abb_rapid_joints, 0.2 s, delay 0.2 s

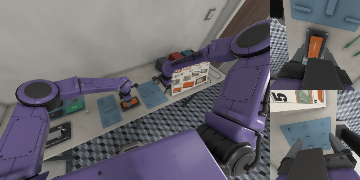R joints 140 34 3 107 -35 -46 113, 471 -355 953, 0 0 -100, -99 -14 0, 94. L joints 100 1 61 84 84 74 -26, 455 -61 922, 1 0 -100, 99 12 1, 64. Torso joints 826. Base. Head -17 54. Camera 120 -23 1531, 56 -17 -81, -29 -96 0
T_ROB_R: MoveAbsJ [140.3,33.9,3.1,106.7,-35.1,-45.8,113.0], vmax, fine, tool0;
T_ROB_R: g_MoveTo 93.7;
T_ROB_L: MoveAbsJ [100.2,1.1,60.5,84.3,83.7,73.6,-26.3], vmax, fine, tool0;
T_ROB_L: g_MoveTo 64.3;
Set_torso [825.7];
Set_base [0.0,0.0,0.0];
Set_head [-17.1,54.4];

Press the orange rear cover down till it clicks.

T_ROB_R: MoveAbsJ [140.1,33.9,3.1,106.7,-35.2,-45.6,113.0], vmax, fine, tool0;
T_ROB_L: MoveAbsJ [109.9,18.9,57.6,105.6,83.1,72.1,-25.1], vmax, fine, tool0;
T_ROB_L: g_MoveTo 88.9;
Set_base [-0.1,0.0,0.0];
